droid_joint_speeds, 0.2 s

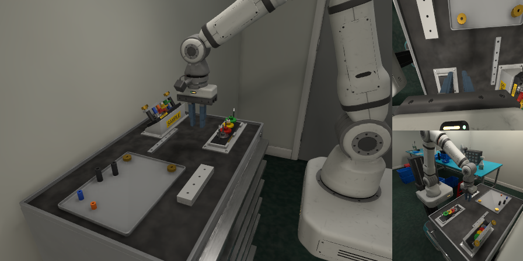R joints -6 12 113 -1 55 -83, 504 43 103, 0 -1 -100, 100 -2 0, 21. Torso joints 517. Base. Camera 207 726 457, 36 -81 -46, -92 -40 -2

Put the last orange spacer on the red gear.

[-0.44, 0.31, -0.33, 0.00, 0.02, 0.44, 0.81, 0.000, 0.000, 0.000, 0.00]
